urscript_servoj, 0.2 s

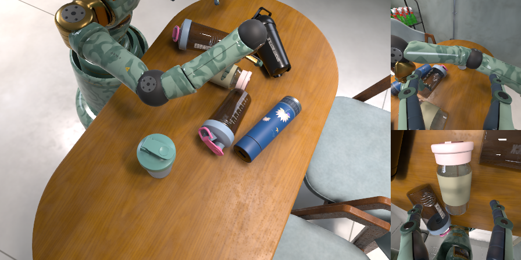R joints 107 20 -64 76 100 -111 149, 486 -31 126, -23 20 -95, 1 -98 -21, 83, tips 0 -50 96, 0 49 97. L joints 103 26 -36 126 -98 75 -60, 376 -48 309, 33 -87 -37, -93 -36 -1, 83, tips 0 50 96, 0 -49 97. Torso joints 56. Camera 597 -544 794, -14 39 -91, 90 44 4
servoj([1.8617, 0.3481, -1.1212, 1.3348, 1.7473, -1.9336, 2.6024]) # right
rq_move(0) # right
set_thumb([0.000, -0.050, 0.096]) # right
set_index([0.000, 0.049, 0.097]) # right
servoj([1.8028, 0.4507, -0.6258, 2.2053, -1.7105, 1.3104, -1.0524]) # left
rq_move(0) # left
set_thumb([0.000, 0.050, 0.096]) # left
set_index([0.000, -0.049, 0.097]) # left
set_torso([0.056])

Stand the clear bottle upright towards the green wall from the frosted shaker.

servoj([1.8304, 0.3348, -1.0740, 1.3369, 1.7079, -1.9620, 2.6066]) # right
servoj([1.8018, 0.4559, -0.6308, 2.2082, -1.7096, 1.3040, -1.0516]) # left
set_torso([0.057])
